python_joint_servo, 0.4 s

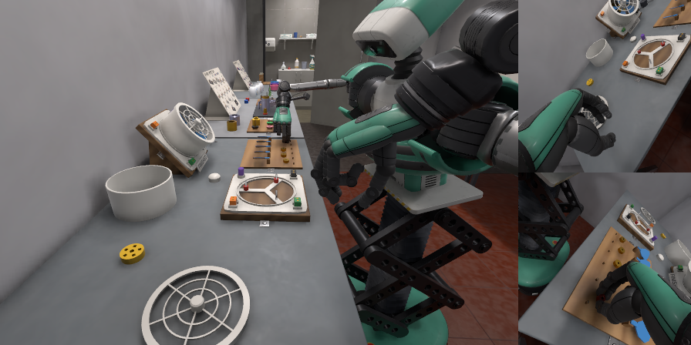R joints 100 117 -93 118 126 -79 -83, 297 -409 873, 1 0 -100, 17 98 0, 6, tips 15 37 124, 24 57 125, 6 57 124, -10 40 65, -21 39 58. L joints 109 108 -67 125 116 -80 -13, 366 357 1048, 0 -1 -100, -82 58 0, 24, tips 15 -27 124, 24 -67 125, 6 -66 125, -10 -41 66, -21 -39 60. Torso joints 180. Camera 523 656 1237, -9 -90 -43, -99 11 -1
right.servo_j([1.745, 2.037, -1.619, 2.067, 2.193, -1.380, -1.457])
right.gripper.move(0.006)
right.move_thumb(0.015, 0.037, 0.124)
right.move_index(0.024, 0.057, 0.125)
right.move_middle(0.006, 0.057, 0.124)
right.move_ring(-0.010, 0.040, 0.065)
right.move_little(-0.021, 0.039, 0.058)
left.servo_j([1.907, 1.877, -1.172, 2.181, 2.019, -1.388, -0.232])
left.gripper.move(0.024)
left.move_thumb(0.015, -0.027, 0.124)
left.move_index(0.024, -0.067, 0.125)
left.move_middle(0.006, -0.066, 0.125)
left.move_ring(-0.010, -0.041, 0.066)
left.move_little(-0.021, -0.039, 0.060)
torso.move(0.180)

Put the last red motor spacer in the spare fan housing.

right.servo_j([1.751, 2.040, -1.585, 2.069, 2.206, -1.410, -1.436])
right.gripper.move(0.000)
right.move_thumb(0.016, 0.043, 0.121)
right.move_index(0.023, 0.051, 0.123)
right.move_middle(0.006, 0.055, 0.123)
right.move_ring(-0.010, 0.040, 0.061)
right.move_little(-0.021, 0.040, 0.054)
left.move_middle(0.006, -0.067, 0.125)
